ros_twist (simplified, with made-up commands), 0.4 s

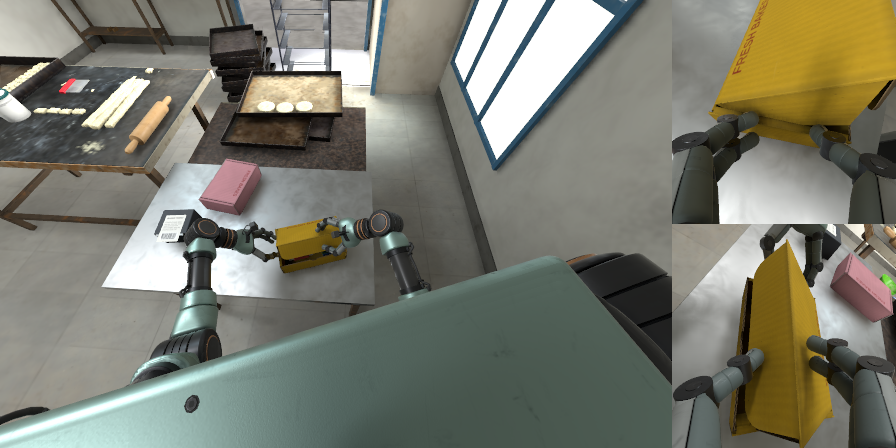R 446 -72 147, 36 66 -66, 89 -2 46, 43, tips 0 -29 145, 12 30 146, -12 33 147. L 495 100 84, 0 -67 -74, -99 -11 11, 50, tips 0 35 145, 12 -33 147, -12 -33 146. Base. Camera 113 -18 806, 49 -14 -86, -28 -96 0

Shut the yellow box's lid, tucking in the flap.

right_twist: {linear: {x: -0.005, y: 0.001, z: -0.045}, angular: {x: -0.03, y: -0.97, z: 0.00}}
right_gripper: {position: 0.024}
right_thumb: {thumb_x: 0.000, thumb_y: 0.008, thumb_z: -0.002}
right_index: {index_x: 0.000, index_y: -0.010, index_z: -0.001}
right_middle: {middle_x: 0.000, middle_y: -0.011, middle_z: -0.002}
left_twist: {linear: {x: -0.001, y: 0.000, z: 0.000}, angular: {x: 0.00, y: 0.00, z: 0.00}}
left_gripper: {position: 0.046}
left_thumb: {thumb_x: 0.000, thumb_y: 0.000, thumb_z: 0.000}
left_index: {index_x: 0.000, index_y: 0.000, index_z: 0.000}
left_middle: {middle_x: 0.000, middle_y: 0.000, middle_z: 0.000}
cmd_vel: {linear: {x: 0.000, y: 0.000}, angular: {z: 0.000}}
